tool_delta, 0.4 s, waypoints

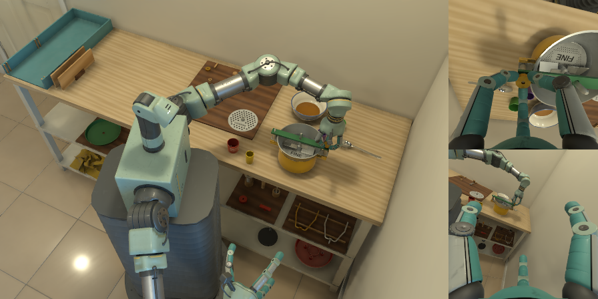R 75 1024 440, 47 10 87, 88 4 -48, 142, tips 0 -82 147, 71 41 147, -71 41 147. L 380 1264 1027, 0 100 1, -97 0 -23, 20, tips 0 17 146, 15 -9 146, -17 -10 146. Base. Camera 1421, -1 78 62, 100 2 0

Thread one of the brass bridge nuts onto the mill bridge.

R500500500 L500500500500500501501t500502500i502499500m498499500 B500500500
